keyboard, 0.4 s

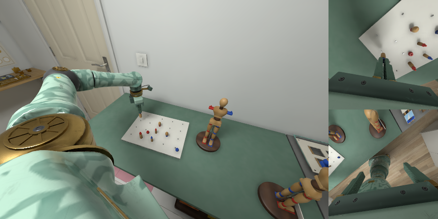R 336 184 0, -1 100 0, 67 0 -74, 110. L -155 478 558, 0 100 0, 36 0 -93, 5. Base. Head 48 40. Camera 587, 0 64 76, 100 0 0

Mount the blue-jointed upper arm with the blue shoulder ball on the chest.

L> d63 r15 s63 e3 x4
